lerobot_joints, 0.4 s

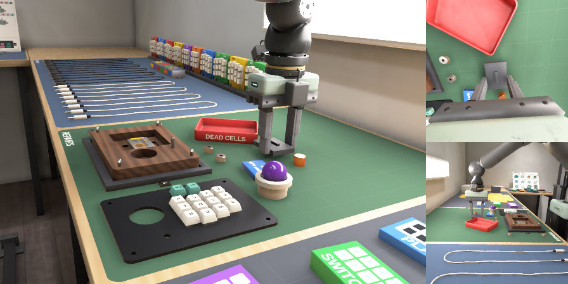R joints 70 53 -12 76 11 53 94, 177 -615 21, 0 0 -100, 2 -100 0, 43. Torso joints 482. Base. Camera -315 -247 235, 84 -42 -34, -43 -90 3
{"j1.pos": 70.4, "j2.pos": 52.7, "j3.pos": -11.8, "j4.pos": 75.8, "j5.pos": 11.5, "j6.pos": 52.7, "j7.pos": 94.2, "grip.pos": 39, "t1.pos": 481.9, "forward.pos": 0.0, "left.pos": 0.0, "turn_left.pos": 0.0}

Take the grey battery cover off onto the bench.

{"j1.pos": 70.3, "j2.pos": 53.4, "j3.pos": -11.7, "j4.pos": 76.0, "j5.pos": 11.7, "j6.pos": 51.7, "j7.pos": 94.2, "grip.pos": 30, "t1.pos": 481.9, "forward.pos": -0.1, "left.pos": 0.0, "turn_left.pos": 0.0}
